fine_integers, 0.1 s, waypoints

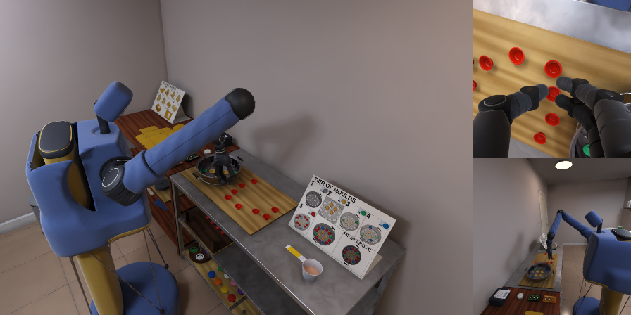R 615 -50 123, 10 -21 -97, -42 87 -24, 10, tips 0 -17 176, 15 15 178, -15 16 178. Base. Camera 59 -1252 1093, 39 76 -52, 90 -44 2
61462,-5039,12316,-6842,29914,-3595,1007,0,-1706,17641,1517,1541,17761,-1517,1560,17797,0,0,0

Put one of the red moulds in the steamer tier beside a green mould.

61384,-6064,10699,-6652,29981,-3636,1005,0,-1710,17636,1517,1552,17756,-1517,1515,17798,-13,45,-6
